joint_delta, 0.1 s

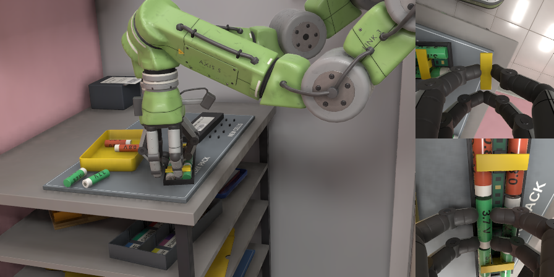R joints -27 -4 51 52 53 -135 -116, 443 0 19, -14 -1 -99, -96 -23 13, 11, tips 19 -14 130, 18 13 130, -18 13 130, -18 -14 131. L joints -10 -27 55 84 120 147 53, 408 142 62, 0 0 -100, -23 97 0, 6, tips 19 12 145, 18 -10 145, -18 -5 145, -18 3 145. Torso joints 786. Base. Camera 117 1002 425, 23 -92 -32, -97 -23 -5

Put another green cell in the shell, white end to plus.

R498500499500496500502499t500499500i500501500m500501500r500499500 L500500500500500500500494t500464476i499551452m500548454r500452453 B500500500
